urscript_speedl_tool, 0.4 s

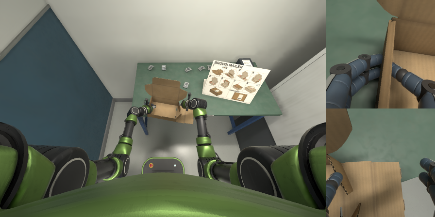R 200 818 461, 25 87 43, 96 -18 -20, 117, tips 0 -68 145, 12 66 147, -12 66 146. L -113 879 506, 9 67 74, 99 1 -12, 3, tips 0 15 142, 12 -4 145, -12 -5 144. Base. Head 0 62. Camera 912, 0 88 47, 100 0 0

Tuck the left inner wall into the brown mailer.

speedl(in_tool([-0.015, 0.005, 0.016, -0.07, 0.01, -0.03]), a=5) # right
rq_move(19) # right
set_thumb([0.000, 0.000, 0.000]) # right
set_index([0.000, 0.000, 0.000]) # right
set_middle([0.000, 0.000, 0.000]) # right
speedl(in_tool([0.000, -0.001, -0.001, 0.00, 0.00, 0.00]), a=5) # left
rq_move(255) # left
set_thumb([0.000, 0.000, 0.000]) # left
set_index([0.000, 0.000, 0.000]) # left
set_middle([0.000, 0.000, 0.000]) # left
set_base([0.000, 0.000, 0.000])
set_head([0.00, 0.00])
